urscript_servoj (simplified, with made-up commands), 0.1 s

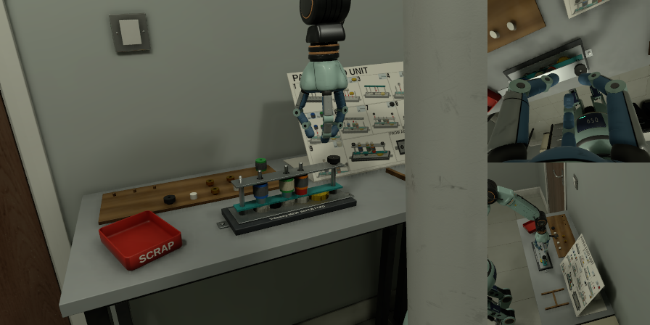R joints 4 14 117 1 41 138, 406 -26 161, 0 0 -100, -79 -61 0, 36, tips 0 -26 146, 23 13 146, -22 13 147. Torso joints 271. Base. Camera -199 371 357, 89 -31 -34, -36 -93 -7
servoj([0.0634, 0.2495, 2.0339, 0.0142, 0.7148, 2.4147])
rq_move(191)
set_thumb([0.000, -0.026, 0.146])
set_index([0.023, 0.013, 0.146])
set_middle([-0.022, 0.013, 0.147])
set_torso([0.271])
set_base([0.000, 0.000, 0.0000])

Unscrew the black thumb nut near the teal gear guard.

servoj([0.1142, 0.2723, 2.0642, 0.0213, 0.6709, 2.7596])
rq_move(190)
set_index([0.022, 0.013, 0.146])
set_middle([-0.023, 0.013, 0.147])
set_base([0.000, 0.000, -0.0001])
